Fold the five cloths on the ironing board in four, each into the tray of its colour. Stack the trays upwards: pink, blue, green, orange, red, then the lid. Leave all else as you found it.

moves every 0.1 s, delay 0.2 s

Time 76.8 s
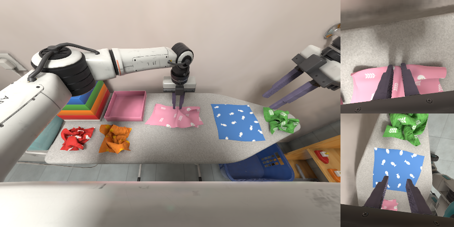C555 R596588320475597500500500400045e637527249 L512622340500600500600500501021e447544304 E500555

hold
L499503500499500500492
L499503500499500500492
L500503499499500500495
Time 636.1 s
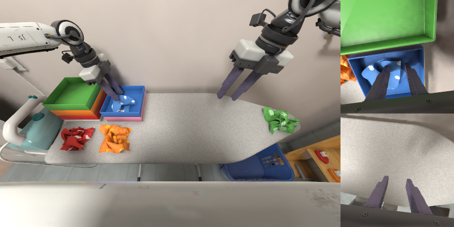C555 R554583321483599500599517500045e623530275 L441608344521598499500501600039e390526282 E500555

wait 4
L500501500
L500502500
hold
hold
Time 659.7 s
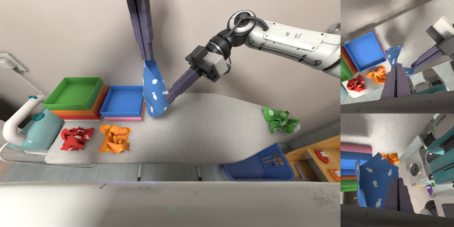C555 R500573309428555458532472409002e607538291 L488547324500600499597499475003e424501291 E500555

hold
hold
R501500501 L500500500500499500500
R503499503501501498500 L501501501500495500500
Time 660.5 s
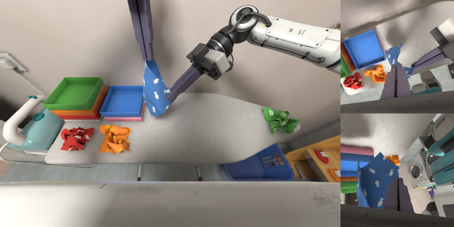C555 R502572311431560460529473408002e607535291 L488548324501600499599499486003e424501291 E500555

R509499508503501494500 L502502503499486500500
R510499509504501493500 L502503503498485500500e503497499
R510499509504502493500 L502503504498485500500
R510499509504502493500 L502503505499485500500
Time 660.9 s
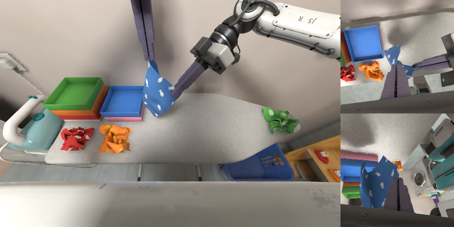C555 R506572315436568465525475406002e607531291 L489549326501600497600499507003e426500291 E500555

R510498510503502493500 L502504504499485500500
R511499510503502493500 L502504505499484500500
R511498511504502493500 L502504505499483499500
R512498511504502492500 L502504505499483499500
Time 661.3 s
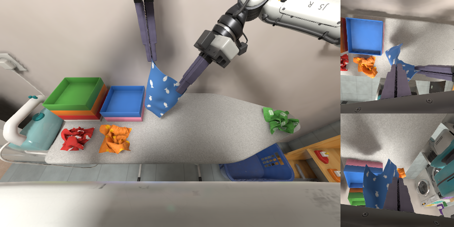C555 R511571319442576470519478404002e606527290 L490550328502600495595500530003e427500291 E500555

R511497511504502492500 L502505506499483499500
R511497512504502492500 L502506507499483499500
R512496513504502493500 L502506508499483499500
R512496513504502493500 L502506509499483499500
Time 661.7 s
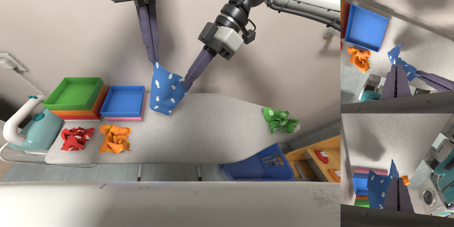C555 R516570324451584477514481403002e605522290 L491552330505600494584499554003e428501292 E500555

R512496513504502493500 L502507509499483499500e503500500
R512496513504502492500e493487500 L502508509499484499500
R511496513504502492500e493487500 L502507509499484499500
R511497513504502493500e493490501 L502508509499483499500
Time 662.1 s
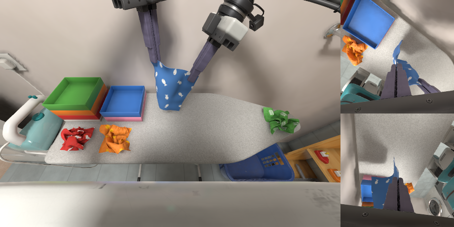C555 R521568330460590483510486401002e602517290 L492555334508600494567499574003e429501292 E500555

R511498513504502493500e494492500 L502509509500483499500
R511498512504502493500e494492500 L502508508500484499500
R511499511504501493500e495493500 L502507508500484499500
R510499512504501494500e494494501 L503508508500484499500
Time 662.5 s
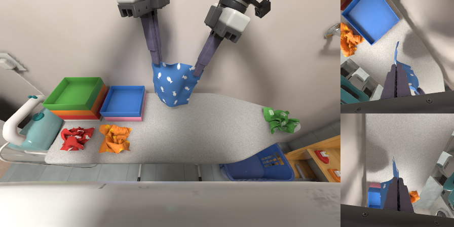C555 R526567336471595490505491401002e599513290 L493559338511599495544499590003e429502293 E500555

R510500511503502494500e494494501 L504509508500485500500
R510500510503502494500 L503509507500486500500
R509500510503502494500 L503508507500486500500
R508500510503501495500 L503508507500487500500
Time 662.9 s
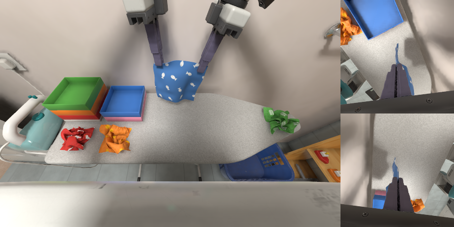C555 R530567340478597494503495400002e597511291 L494563341512599497525500597003e430503294 E500555

R508500509503501495500 L503508507500487500500
R509500508503501495500 L503508506500488500500
R508500507502501496500 L502507505500489500500
R505500505501501497500 L500504503
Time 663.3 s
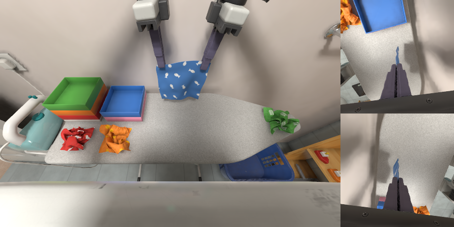C555 R533567344485599499501499400002e595509291 L496566344513599499506500600003e431504295 E500555

L499502502501498501500
hold
L498500500
hold
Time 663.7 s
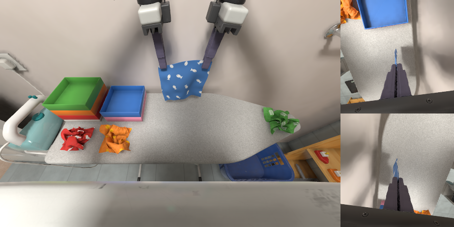C555 R534567345488599500500500400002e594509291 L497567345513599501499499600003e432505295 E500555

hold
hold
hold
hold
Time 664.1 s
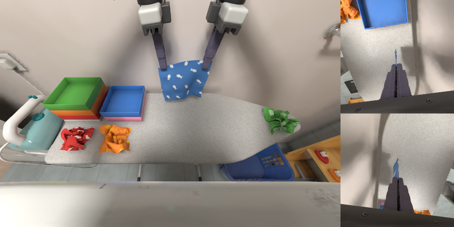C555 R534567345488599500500500400002e594509291 L497567345513599501499499600003e432504295 E500555

hold
R502505495501500502500 L499502495501500503500
R503510490502500505500 L500503490501500505500
R504513487503500506500 L501505487502501506500
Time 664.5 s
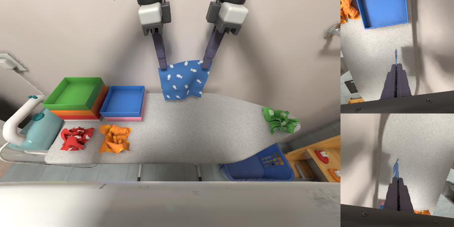C555 R535568345487599500501500400002e596509291 L497568344512599501499499600003e432504294 E500555

R504514486503500506500 L500507486503501507500
R502515486503500505500 L499509485503500507500
R502516485503500505500 L499510485503500506500
R502517485503500503500 L499513485503500503500
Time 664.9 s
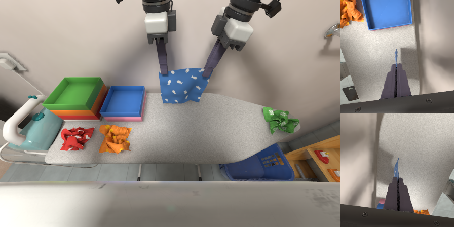C555 R535574339479598505500505400002e606513286 L498570339503600505500495600003e433501293 E500555

R502518485503500501500 L499517484503500502500
R502519484504500500500 L498519484503500501500
R503519484504500500500e513504489 L499520484504501501500e495495496
R503519483503500500500e512503490 L499520483504501501500
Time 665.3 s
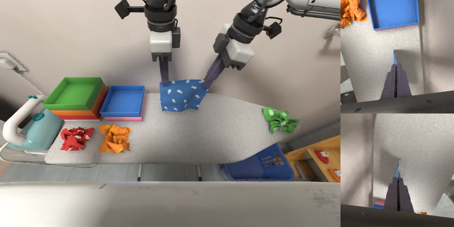C555 R536583332477597511501512401002e613517282 L498578331501599511499489599003e431500292 E500555

R502519482502500500500 L499519482503500501500
R501519481502500500500 L498519481502500501500
R502519481503500500500 L498519481502500501500
R502519481 L498518481502500501500
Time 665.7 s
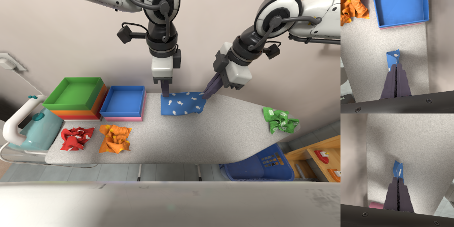C555 R537591324477596515501516401002e617519279 L499587323501599515500485599003e430499291 E500555

R501518480502501501500 L498518480502501501500
R501518480 L498518481
R501518480501500500500 L498517481501500501500
R501517480 L497517480501500501500
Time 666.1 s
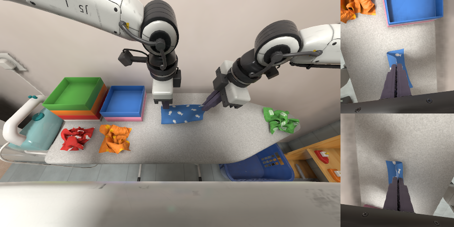C555 R537598317476595518500518402002e621522276 L499594316501598518500482598003e430498291 E500555

R501516480 L497516480
R501515480500500500500e504503496 L498515481
R501514481 L497514481
R501512481 L497513481e508497499
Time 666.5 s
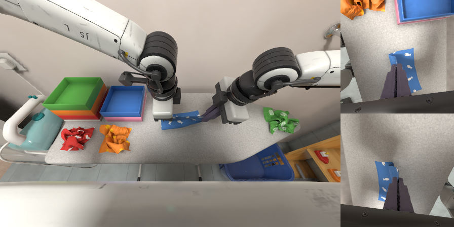C555 R537605308476595519500519402002e623524275 L499601307501598519499481598003e432498291 E500555

R501512481 L497512482
R501511482 L498510483
R501509484 L497509484
R501505490 L497506490
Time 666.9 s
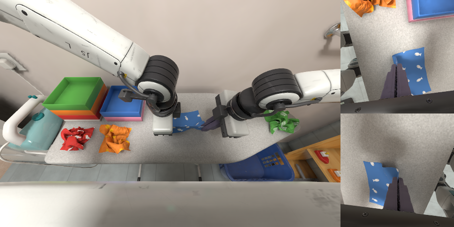C555 R537610301476595519500519402002e624526274 L499605300501598519500481598003e435498291 E500555

hold
L497501499500500501500
hold
L498500500
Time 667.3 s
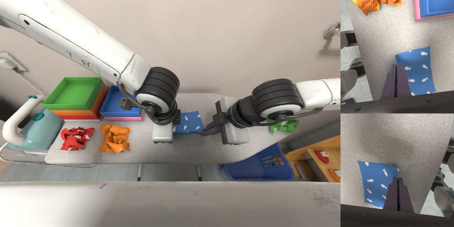C555 R537611299476595519500519402002e624527274 L499607298501598519499481598003e436498291 E500555

hold
R501499500 L498499501
R501494503497500499500 L498494504497500501500
R502489506494500499500 L498489509494500501500
R501489509492500500500 L498489512493501501500
R500491510492500500500 L498492513492501502500
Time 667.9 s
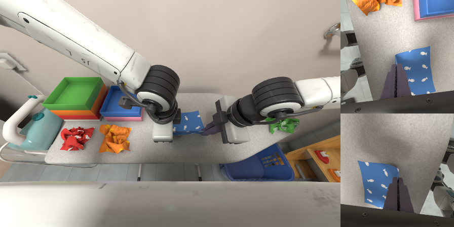C555 R537609300477596516500516401002e623526274 L499605299501599516499484599003e434499292 E500555

R500495512492500499500 L498496515491500501500
R501498515491500499500 L497499517491500500500
R500499517490500499500 L497501518491501500500
R500500517490500499500e485498515 L497502519491501500500
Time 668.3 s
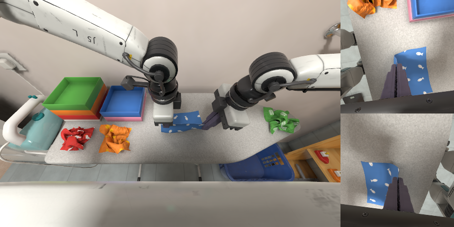C555 R537606306477597502501502400002e620525278 L499602306501600502499498600003e430504294 E500555

R499501517491500498500 L496503519491500499500
R499503517491500498500 L496506518491500499500
R499507516491500498500 L496510517491500499500
R499509515492500498500 L497513516492500498500
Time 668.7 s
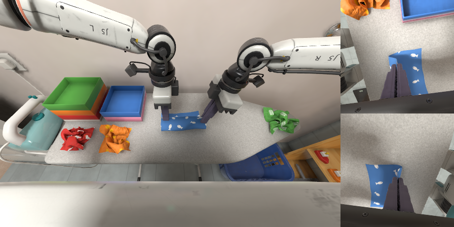C555 R536607313480597490501490400002e613525285 L498603313503599490499510599003e429513298 E500555

R499510514493500498500 L497514515493500498500
R499510513494500497500 L496514513494500498500
R500511511494500497500 L497514512495500498500
R500511511495499497500 L497514511496500498500
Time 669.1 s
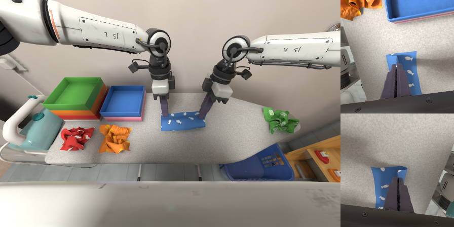C555 R536610319483596479500478402002e605528291 L498609320507597478499522598003e430522301 E500555

R500511509496499498500 L497513509496500499500
R500509507497500498500 L497511506497500499500
R500505504 L498507503
L498502502500501500500
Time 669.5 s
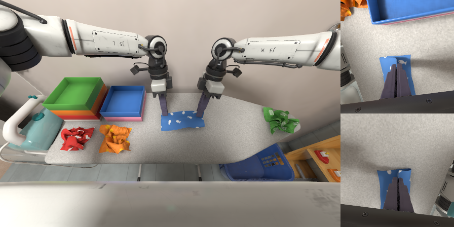C555 R535615324486595472500472404002e599531295 L497614324510595472499529596003e431528302 E500555

hold
hold
R500502502 L498503501
R500505504499499500500 L498506503
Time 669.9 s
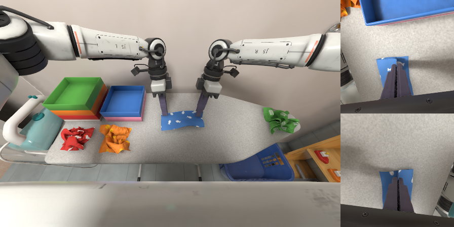C555 R535616325487595472500471404002e598532296 L497615325511595471499529596003e431529302 E500555

R500506504 L498508504500501499500
R500505504 L498507504
R500503502 L498504503500500500500
R500502501
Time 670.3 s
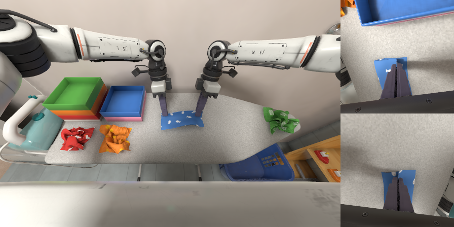C555 R535618326487595471501471404002e596533297 L497618326512595471500529596003e431531303 E500555

R500501500
hold
hold
R500500505501500499533 L498499505501501500533
R500498510503500499540 L498497510503501500540
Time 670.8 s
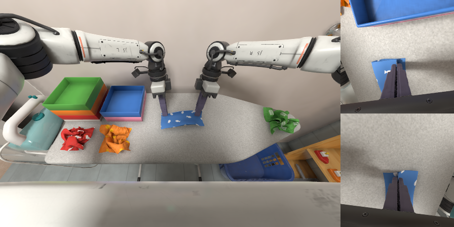C555 R535618327487595471501471404002e596533297 L497618327512595471499529596003e432531303 E500555

R501494511506500500540 L497494511506501500540
R502490510508500500540 L497490510508500500540
R502488506508500501540 L498487507508500499537e492482496
R502487504508500501533 L498487503507500499500
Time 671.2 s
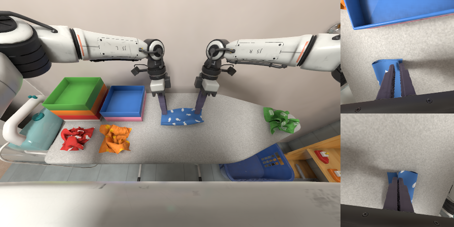C555 R535616331488597478501478402027e597531296 L496616331512597479500521598043e430528302 E500555

R502486502507500501500 L498486501507500499500
R502485501507500501500e512487491 L498485501507500499500
R502486500507500502500e513488490 L498485501507500499500
R503486500507500502500e512489490 L497486500507500499500
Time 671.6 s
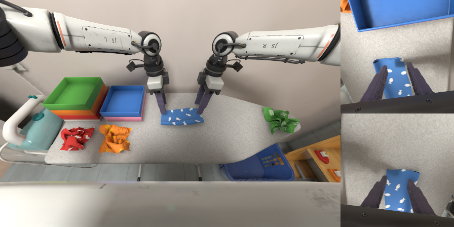C555 R536610332487599489501490401060e602526293 L495610332514599490500511599061e426521300 E500555

R503487499506500501500 L497487499506500499500
R503488498505500501500 L497488499505500499500
R501493499 L498493499503500499500
hold
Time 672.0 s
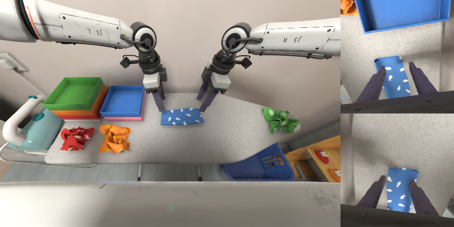C555 R537604332485599498501498400060e607522289 L494604332515599498500502600061e421515297 E500555

hold
hold
R499503495500500500487 L504503493500500499488
R497506490500501501471 L507506487500500498471
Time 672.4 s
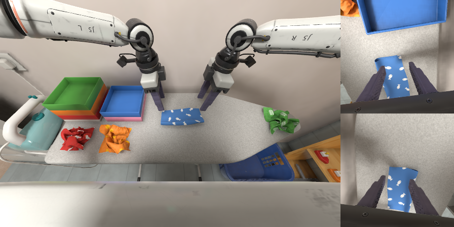C555 R537603332484599499501500400060e607522288 L493603332516599500500500600061e420515296 E500555

R497509487500501502500 L508509485500500498500
R497511487500500503460 L508511485500500498460
R497513486500500503471 L508512484499500497463
R497513485500500503485 L507513483499500497476
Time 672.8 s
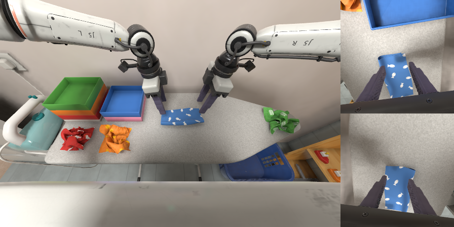C555 R536606327482598500500500400033e610524287 L496606326518598500500500600042e420516296 E500555

R497513485500500502500 L505514484500500497500
R498513487500500502495 L504513485500500498495
R499513488 L502513487
R500512489 L502512489
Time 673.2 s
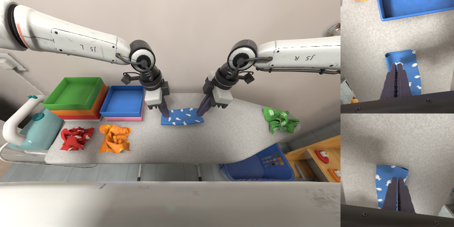C555 R535613320478598500500500400000e613526285 L499613319522597500500500600000e419518297 E500555

R499507494 L501507494
R500503498
hold
R500500500 L500500500
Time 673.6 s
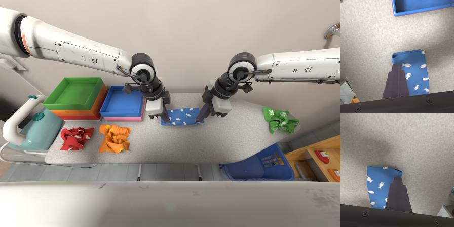C555 R535616317478597500500500400000e614528285 L500616316522597500500500600000e419518297 E500555

L500501500
R500501499 L500502498
R500504497 L500504496
R500505495 L500505495
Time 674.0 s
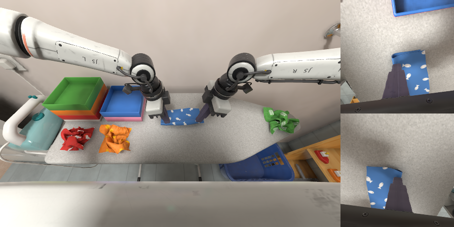C555 R535617317478598500500500400000e614528285 L500617315522597500500500600000e419519297 E500555

R500505495 L500506495
R500506495 L499507495500499500500
R500506496 L498509494
R500505496 L498510495
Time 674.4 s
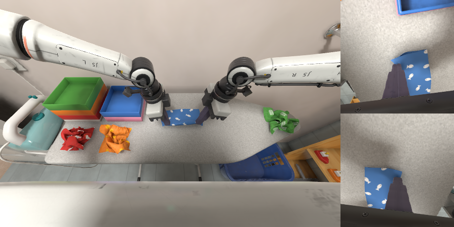C555 R535619315478597500500500400000e614529285 L500618313523597500500500600000e419519297 E500555

R500504497 L498510497
R500503498 L500504499
L500500499
hold
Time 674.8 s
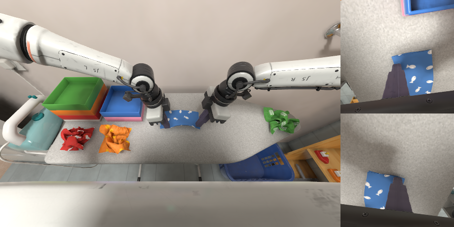C555 R535620314478598500500500400000e614530285 L500621312522597500499500600000e419520297 E500555

hold
L500500500
R499501500 L500501500
R499502500 L501503500
L501504500
R500502500 L501503500
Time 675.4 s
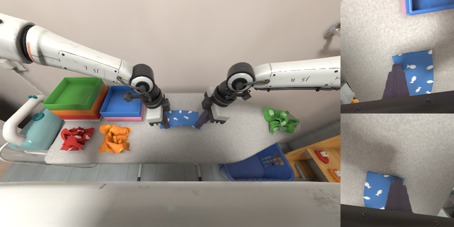C555 R535621314478598500500500400000e614530285 L500621312522597500499500600000e420520298 E500555

L501504500
R500502501
L501503500
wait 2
R501494500501495500500 L501495500
R502486500502489499500 L501487500
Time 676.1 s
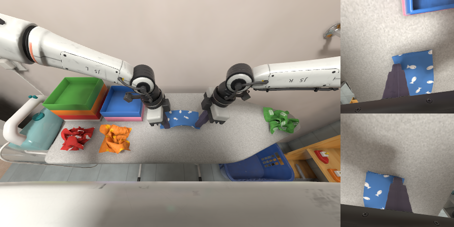C555 R535621314478598500500500400000e614530285 L500621312522598500499500600000e420520298 E500555

R502485500502487499500 L501485500500500499500
R501488500502486498510 L500488500500500498510
R501492501501485498509 L501492501500500497509
R501495502502484498513 L503494503500500495513
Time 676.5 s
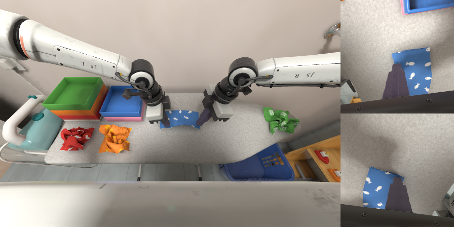C555 R535616314480598499519503402000e614528284 L500616312524597500499500600000e418518297 E500555

R501496502502483498500 L505496505500500494500
R500496503502483498514 L506496507500500494520
R500497505502483498500 L507496509500500493500
R501498505502482498516e493497505 L508497510500500493506
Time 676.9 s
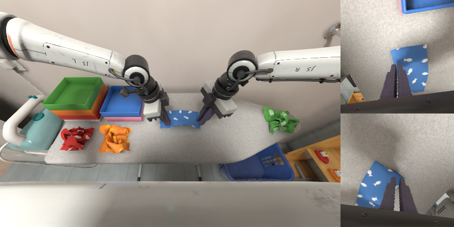C555 R536614314483598497540504408010e612527286 L501614313530595500499500600020e414520296 E500555

R501497506502481498500e494495504 L509497510500500493500
R500497506503481498523 L509497510500500493507
R500499506503482498500 L509497510500500493500
R500499506502482498507 L508498509500500493507
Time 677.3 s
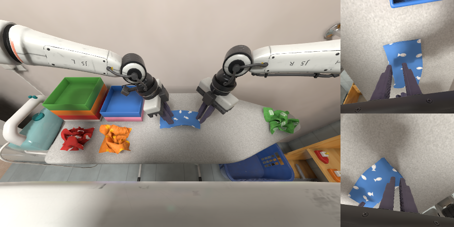C555 R536612317487599496566506426033e610526288 L505612318541591500499500600033e411524295 E500555

R500499505502481497500 L507499507500500493500
R500499504503481497504 L507499506500500494504
R499501504503482498500 L506500503500500495500
R498502503502482498504 L505501501501500496503
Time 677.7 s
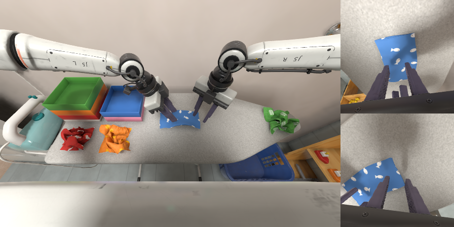C555 R536612319491600496583505444044e607526290 L508611321549587500499500600045e409528295 E500555

R497503503502482498500 L504502501501500496500
R495505503502483498503 L504503501500500497504
R495506502502484498500 L504504501500500497500
R497506502502484498500e493499504 L503505501500500497500
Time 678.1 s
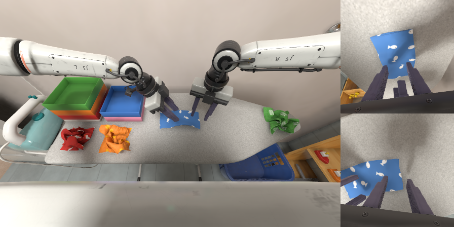C555 R535613320495600498595504469051e604527292 L510612322554584500500500600052e408531295 E500555

R498507501502487499500e494498503 L501508500
R498507500502491499500e497501502 L501509499500500498500
R500509500 L501512497
R500510500500499500503 L500515495
